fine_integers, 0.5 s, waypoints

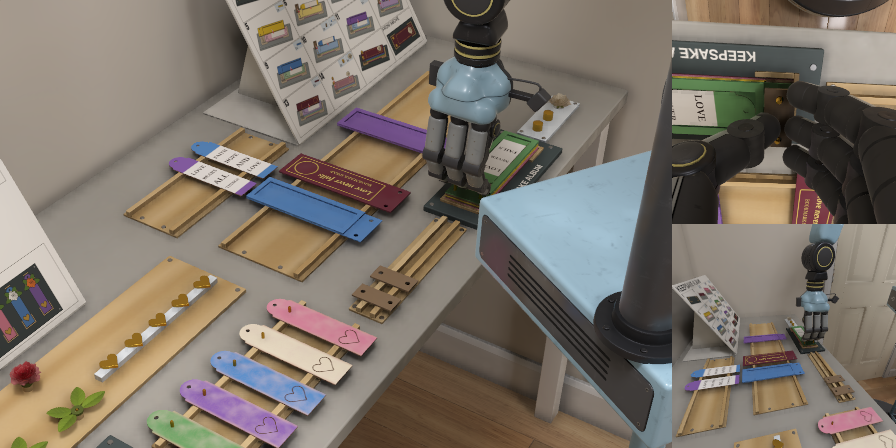R 454 68 64, -1 0 -100, -54 84 0, 3, tips 0 -15 176, 30 11 178, 0 11 178, -30 11 179. Camera -551 719 853, 73 -33 -60, -41 -91 -1
45391,6789,6363,8803,-30099,-2,281,0,-1536,17605,3034,1094,17800,0,1075,17839,-3034,1064,17861

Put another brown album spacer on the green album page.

45417,6767,5203,8818,-30106,7,0,0,-738,17259,3034,819,17671,0,710,17682,-3034,696,17698
